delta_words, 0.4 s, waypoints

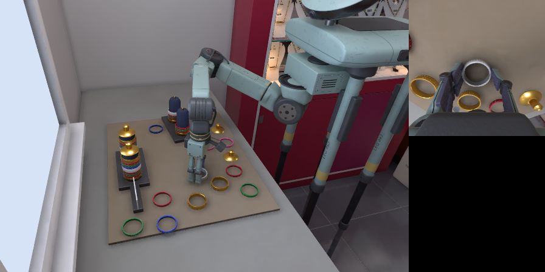R 6 663 752, 0 100 0, 32 0 95, 58. Base. Camera 691, 2 56 83, 100 -4 0

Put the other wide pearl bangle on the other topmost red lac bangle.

R up 14 away 3 close 10
